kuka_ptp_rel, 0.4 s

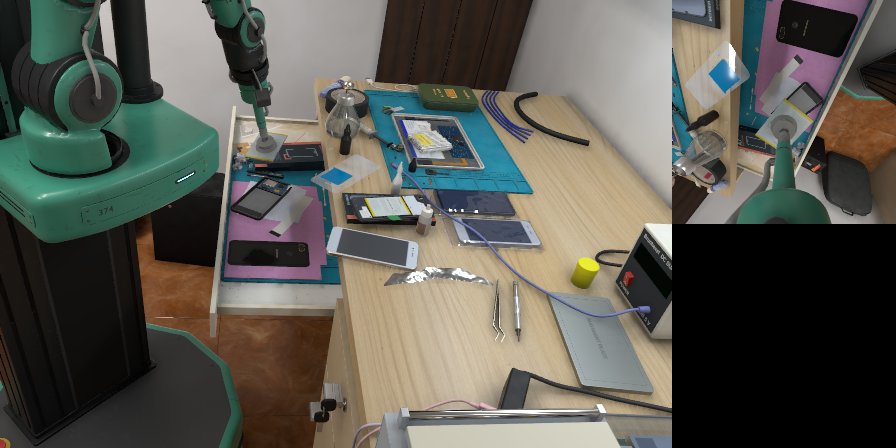R joints -92 9 17 125 -3 13 -60, 51 386 150, 0 28 -96, -43 -87 -26, 0. Torso joints 582. Camera 771 -365 744, -46 66 -59, 76 64 11

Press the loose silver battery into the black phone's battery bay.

PTP_REL {A1 -1.94, A2 19.35, A3 0.97, A4 -16.36, A5 0.36, A6 9.77, A7 5.44}
